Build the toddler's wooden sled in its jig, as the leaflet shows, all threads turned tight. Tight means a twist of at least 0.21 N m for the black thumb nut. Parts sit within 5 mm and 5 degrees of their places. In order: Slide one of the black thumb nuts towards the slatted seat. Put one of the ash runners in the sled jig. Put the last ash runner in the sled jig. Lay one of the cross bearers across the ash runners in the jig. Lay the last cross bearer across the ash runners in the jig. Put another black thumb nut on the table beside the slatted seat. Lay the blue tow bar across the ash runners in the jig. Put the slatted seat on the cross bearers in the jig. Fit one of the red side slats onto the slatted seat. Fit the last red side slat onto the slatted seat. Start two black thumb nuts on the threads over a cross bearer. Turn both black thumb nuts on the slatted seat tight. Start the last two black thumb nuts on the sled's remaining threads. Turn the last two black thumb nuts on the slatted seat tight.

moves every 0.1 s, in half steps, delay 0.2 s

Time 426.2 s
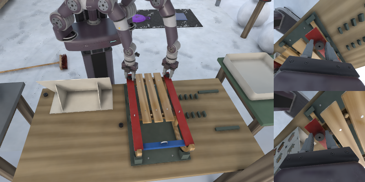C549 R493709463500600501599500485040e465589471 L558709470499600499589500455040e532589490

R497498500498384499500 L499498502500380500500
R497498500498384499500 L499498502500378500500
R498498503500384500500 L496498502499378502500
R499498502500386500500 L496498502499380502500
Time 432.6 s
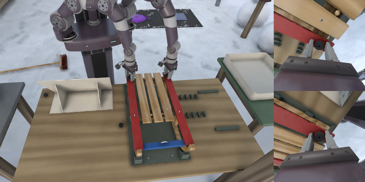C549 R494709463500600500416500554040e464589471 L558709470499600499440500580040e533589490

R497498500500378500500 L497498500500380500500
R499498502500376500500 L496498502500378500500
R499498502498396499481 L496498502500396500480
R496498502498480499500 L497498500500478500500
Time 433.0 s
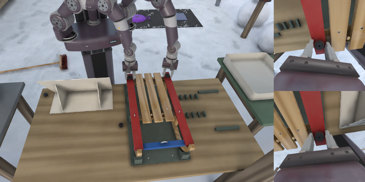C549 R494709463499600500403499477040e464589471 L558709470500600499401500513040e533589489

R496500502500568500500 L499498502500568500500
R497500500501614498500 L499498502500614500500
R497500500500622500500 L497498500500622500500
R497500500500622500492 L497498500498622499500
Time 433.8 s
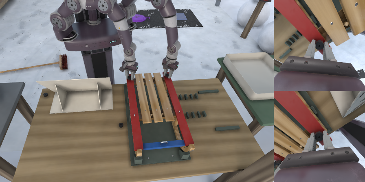C549 R494709463500600500417500555027e465589471 L558709470499600500442500581028e532590490

R496500502500622500500 L499498502498622499500
R496500502500624500500 L497498500498624499500
R496500502500622500500 L496498502498622499500
R496500502500620500500 L496498502498620499500
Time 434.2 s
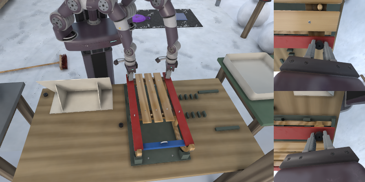C549 R494709463500600500492500600027e465589471 L558709470499600500528500596028e532590490

R496500502500622500500 L498498503498622499500
R496500502500622500500 L498498503500622500500
R496500502500620500500 L498498503501620498500
R496500502500620500500 L498498503500620497500
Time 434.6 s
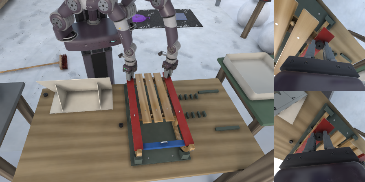C549 R494709463499600500573500569027e465589471 L558709470499600499592501538028e532590490

R496500502500622500500 L498498503500622497500
R496500502500622500500 L498498503500622497500
R498500503500620500500 L499498502500622497500
R498500503500622500500 L499498502500624497500
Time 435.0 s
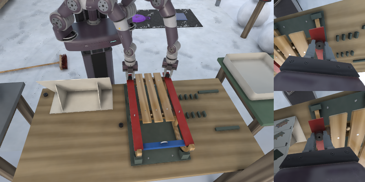C549 R494709463500600500599500487027e465589471 L558709470499600499588501453028e532590490

R498500503500620500500 L499498502500620497500
R498500503500622500500e501502498 L499498502498622499500e493504505
R498500503500614500500 L499498502498614499500
R498500503500570500500 L499498502498570499500
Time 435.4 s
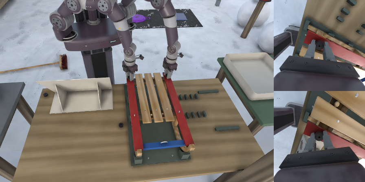C549 R494709463500600500551500414027e465589471 L558709470499600500517500401028e532590490

R499498502500528500500 L499498502498528499500
hold
hold
R499498502500450500513 L499498502498450499511
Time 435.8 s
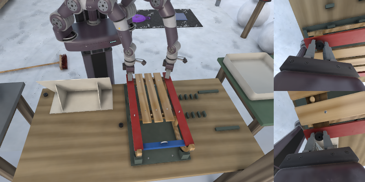C549 R494709463500600500511500401027e465589471 L558709470499600500474500403028e532590490

R499498502500400500500 L499498502498400499500
R497498500500380500500 L497498500500378500500
R497500500500380500500 L497498500499380502500
R497500500500380500500 L497498500500380500500
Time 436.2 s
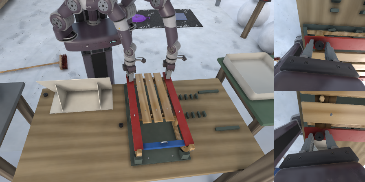C549 R494709463500600500545500411040e465589471 L558710470499600500510500400039e532590490

R496498502500380500500 L496498502500380500500
R496498502500380500500 L497498500500380500500
R497498500500378500500 L499496502499378502500
R499498502500378500500 L497498500499378502500
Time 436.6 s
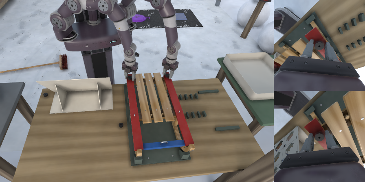C549 R493709463500600500599500490040e464589471 L558710470500600499589500455039e532590490

R499498502500380500500 L497498500500380500500
R497498500500378500500 L496498502502378501500
R497498500500380500500 L496498502500380503500
R497498500500378500500 L497498500499378502500
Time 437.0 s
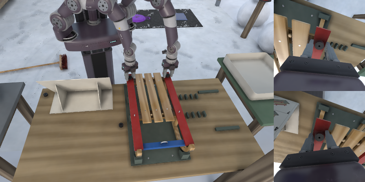C549 R494709463500600500570500571040e464589471 L558709470500600499591500541039e532590490

R499498502500378500500 L499498502500378500500
R499498502500380500500 L499496502500380500500
R497500500500378500500 L497496500500378500500
R497498500500378500500 L497498500500378500500
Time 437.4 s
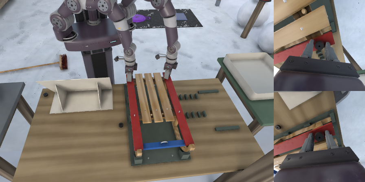C549 R494709463500600500488500599040e464589471 L558710470499600500525501597039e533589490

R497498500500380500500 L497498500499380502500
R499498502500380500500 L499498502499380502500
R498500503500378500500 L498498503500378500500
R496498502498378499500 L496498502500378500500
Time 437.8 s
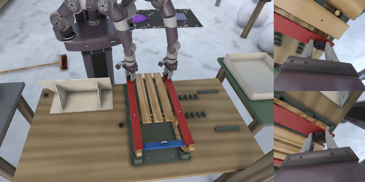C549 R494709463499600500415499553040e464590471 L558709470499600499439500580039e533589489

R497498500500378497500 L497498500500380500500
R497498500500380500500 L497498500500380500500
R497500500500394500480 L497498500500394500481
R497500500500478500500 L499498502500476500500
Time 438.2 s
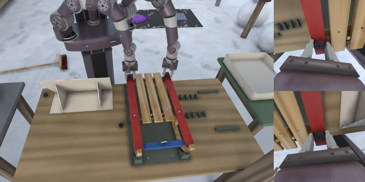C549 R494709463500600500406500466040e464589471 L558709470499600500400499503039e533589489

R496498502500568500500 L499498502500568500500
R496498502500614500500e505498497 L499498502498614499500e495506506
R496498502500624500500 L499498502498624499500
R496498502500620500500 L499498502500622497500
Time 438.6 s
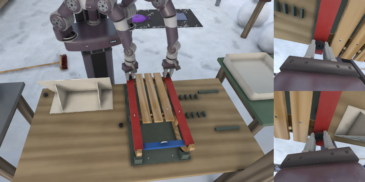C549 R494710463500600500405500469029e465589471 L558709470499600500400499505028e533589490

R496498502500622500500 L499498502500624497490
R497498500500620500500 L499498502500620497500
R497498500500624500500 L499498502500622497500
R497498500500624500500 L499498502500624497500
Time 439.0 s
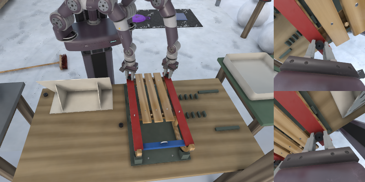C549 R494710463500600500416500554029e465589471 L558710470499600499441500581028e533590490

R497498500500622500500 L499498502498622499500
R496498502500622500500 L499498502498622499500
R496498502500622500500 L497498500498622499500
R496498502500622500500 L497498500498622499500
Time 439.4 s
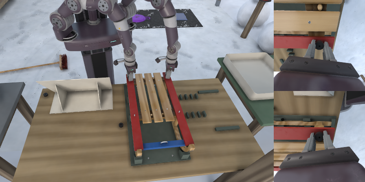C549 R494710463500600500480500598029e465589471 L558710470499600500516500599028e533590490

R497498500500620500500 L499498502498620499500
R496498502500622500500 L499498502498622499500
R496498502500622500500 L499498502498622499500
R497498500500622500500 L497498500498622499500
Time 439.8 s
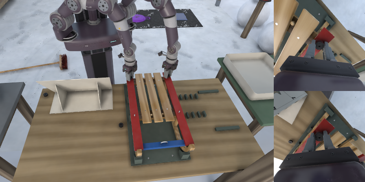C549 R494710463500600500572500569029e465589471 L558710470499600500592501539028e533590490

R497498500500620500500 L499498502498620499500
R497498500500622500500e501502498 L499498502498622499500e495504506
R497498500500622500500 L499498502500622497500
R496498502500622500500 L497498500500622497500
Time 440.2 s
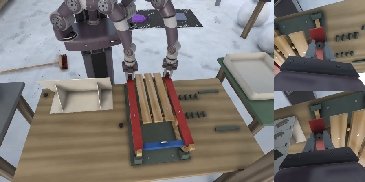C549 R494710463500600500599500488029e465589471 L558710470499600500588501453028e532590490

R497498500500624500500 L499498502500624497500
R499498502500624500500 L499498502498622499500
R497498500500614500500 L499498502498612499500
R496498502500572500500 L497498500498572499500
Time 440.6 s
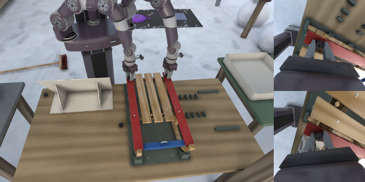C549 R494710463500600500551500414029e465590471 L558710470499600500518500402028e532590490

L497498500498526499500
hold
R499498502500500500500
R499498502500492500511 L499498502498492499512
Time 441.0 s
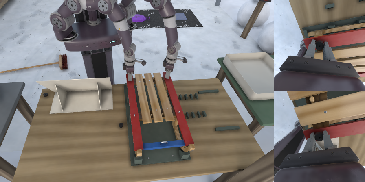C549 R494710463500600500511500401029e464589471 L558710470499600500475500403028e532590490

R499498502500450500500 L499498502498450499500
R497498500500406500500 L497498500497404500500
R497498500500382500500 L497498500497384500500
R497498500500378500500 L497498500500380500500
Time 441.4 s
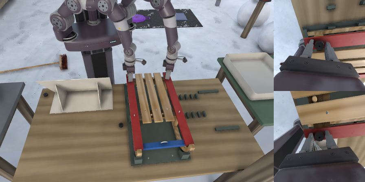C549 R494710463500600500535500406040e464590471 L558710470499600500499500400040e532590490

R499498502500378500500 L497498500502378501500
R499498502500378500500 L496498502502376501500
R497498500500380500500 L498498503500380500500
R497498500500378500500 L499496502500380500500
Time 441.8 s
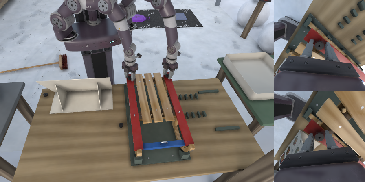C549 R494710463499600500595500468040e464590471 L558710470499600500578500437040e533590490

R496498502500380500500 L497496500499380502500
R499498502500380500500 L497498500499378502500
R499500502500378500500 L499498502500378500500
R497500500500378500500 L497498500500378500500
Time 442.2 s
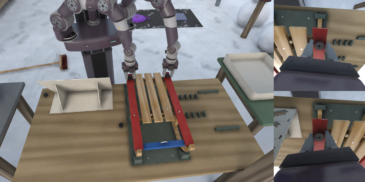C549 R493710463500600500584500554040e464589471 L558710470499600499598501520040e533590490

R497498500500376500500 L497498500500378500500
R497498500500378500500 L496498502500378503500
R496498502500378500500e501502498 L496498502499378502500e498504503
R496498502500380500500 L499498502500380500500
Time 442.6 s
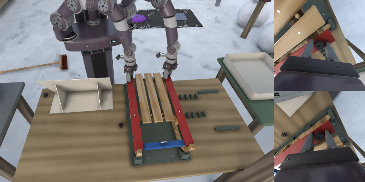C549 R494710463500600500509500600040e464590471 L558710470500600499545501589040e533589489

R497498500500380500500 L499496502500380500500
R497498500500378500500 L497496500499378502500
R499500502498380499500 L497498500499380502500
R499498502498378499500e507498501 L497498500500378500500e502502501
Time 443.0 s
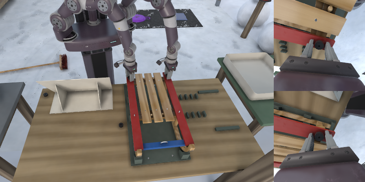C549 R493710463500600501429499570040e464590471 L558710470499600500459500591040e533590490

R497498500500378500500 L497498500500378500500
R497498500500378500500 L497498500500378500500
R496500502500378500500 L496500502500378500500
R499498502500394500481 L499498502500394500480
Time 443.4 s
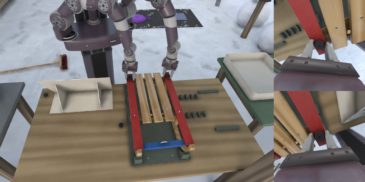C549 R494710463499600500401499488040e465589471 L558710470499600499403500524040e533590489

R497498500500478500500 L499498502500476500500
R497498500500568497500 L497496500500566500500
R497498500500612500500 L497496500500614500500
R499498502500622500500 L497496500500624500500
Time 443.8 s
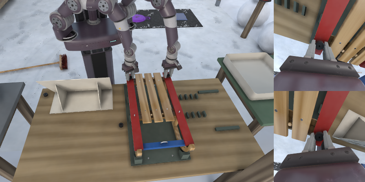C549 R494710463499600500414500449029e465589471 L558710470499600499402499483027e533590489

R497498500500622500500 L497496500500622500493
R497498500500620500500 L497496500498620499500
R497498500500624500500 L497496500498624499500
R497498500500620500500 L499496502500620497500
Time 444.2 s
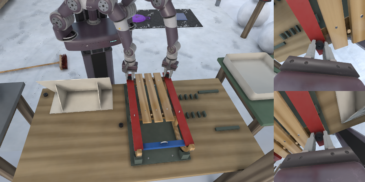C549 R494710463500600500406500535029e465589471 L558710470499600499425500566027e533590489

R497498500500622500500 L499496502500622497500
R497498500500624500500 L497498500498622499500
R497498500500622500500 L497496500498620499500
R497498500500620500500 L497496500498622499500
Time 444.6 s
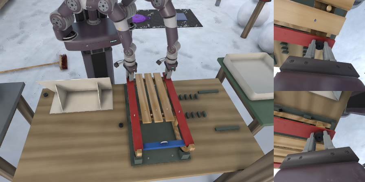C549 R494710463500600500469500595029e465589471 L558710470499600500505500600027e533590489

R496498502500620500500e501500498 L497496500498622499500e495504506
R496498502500622500500 L497496500498622499500
R496498502500622500500 L497496500500620497500
R498498503500620500500 L499496502500620497500
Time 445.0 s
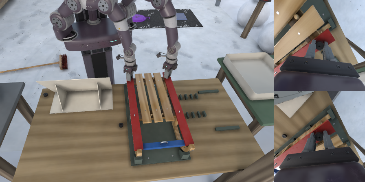C549 R494710463500600500555500583029e465589471 L558710470499600500581501558027e532590490

R498498503500620500500 L499496502498622499500
R496498502500622500500 L499496502498622499500
R496498502500624500500 L497496500498622499500
R496498502500624500500 L497496500498624499500
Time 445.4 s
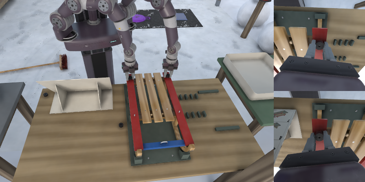C549 R494710463500600500599500510029e465589471 L558710470499600500597501474027e533590490

R498498503500622500500 L497496500497624498500
R499498502500618500500 L499496502497618498500
R499498502500604500500 L499496502498604499500
R499498502501582498500 L499498502498584499500
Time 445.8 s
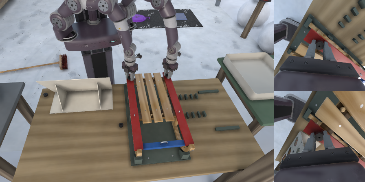C549 R494710463499600500570500428029e465590471 L558710470499600500540500408027e532590490

R497498500501548498500 L499498502498550499500
R496498502500518500500 L497496500498522499500
hold
R496498502500500500493 L496496502
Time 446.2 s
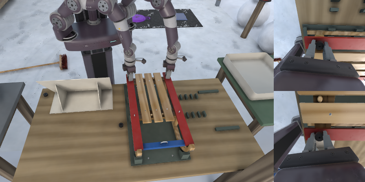C549 R494710463500600500527500404027e465590471 L558710470499600499493499400028e532590490

R496498502500504500500
R496498502500518500500
R496498502500536500500
R496498502500546500500
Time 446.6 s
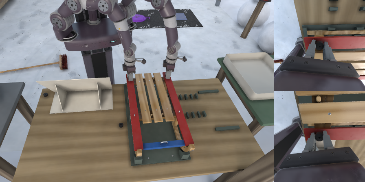C549 R494710463500600500526500404027e465589471 L558710470499600499491499400028e532590490

R496498502500544500500
R496498502500530500500
hold
hold
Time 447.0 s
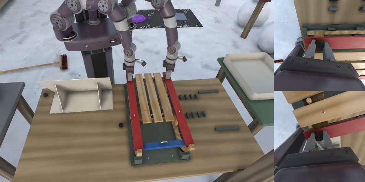C549 R494710463500600500497500400027e465589471 L558710470499600499491499400028e532590490

R496498502500502500511 L496496502500502500510
hold
hold
R500498500500502500500
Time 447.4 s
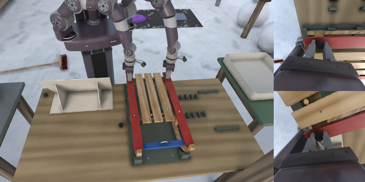C549 R493710463500600500495500400038e465589471 L558710470499600499491499400038e532590490

R500496500 L497496500
R497476500 L494476498
R490450497 L484454495500496500500
R469428491 L459448488500480500500
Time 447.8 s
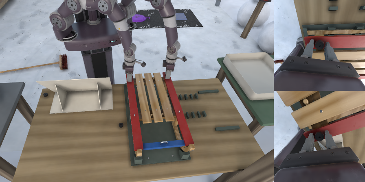C549 R493709463499600500494500400038e464588471 L557709470499600499490499400038e532588490

R444418484500498500514 L435454479500460500500
R425426476 L427470475500446500500
R414438470500496500500 L430484475500440500514
R405452468 L436494477502438501500e462492487
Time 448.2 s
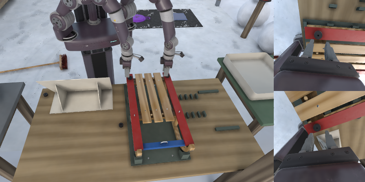C549 R486694461500600500495500400052e453573470 L548699467500600499510499401038e523580489

R401458467499496502500 L439498480500438503500
R399464466500494503500e441454478 L438498481499438502500e481500495
R395466465500494503500 L437498480499438502500e466496488
R397468466499496502500 L438498479500438500500
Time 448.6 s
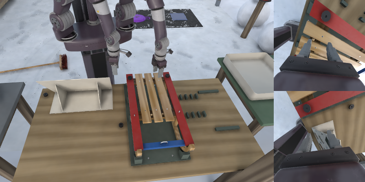C549 R467684453501600500497500400052e439562466 L535698462500600500553500415052e515578486

R397468466499496502500 L438500479500438500500
R397466466500494503500 L435498479499440502500
R395468465499494504500 L433498478499440502500
R398468465498496503500 L438498479499448502500
